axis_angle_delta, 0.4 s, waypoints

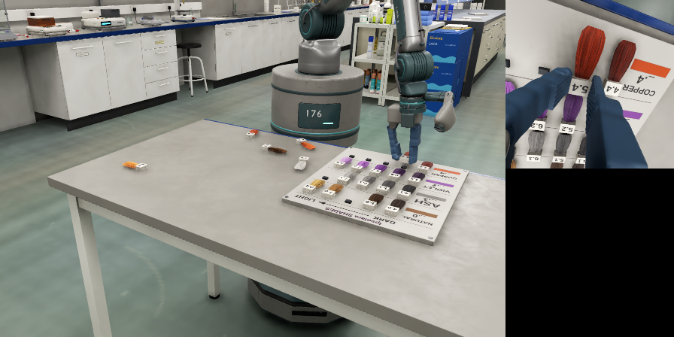R 498 224 44, 5 9 -99, 51 85 10, 25. Base. Camera 1616 -144 478, -92 -6 -39, -6 100 0

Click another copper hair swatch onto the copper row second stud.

position: 0.1 0.0 -0.9; gripper: 0.1
base: 0.1 0.0 0.0
